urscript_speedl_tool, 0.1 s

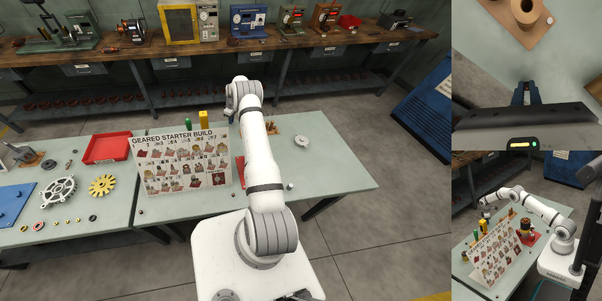R 35 748 797, -1 100 0, -55 0 -83, 11. Base. Head -15 53. Camera 782, 0 80 60, 100 0 0

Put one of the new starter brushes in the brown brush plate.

speedl(in_tool([0.114, 0.090, -0.144, 0.01, 0.00, -0.30]), a=5)
rq_move(255)
set_base([0.000, 0.000, 0.00])
set_head([0.00, 0.00])
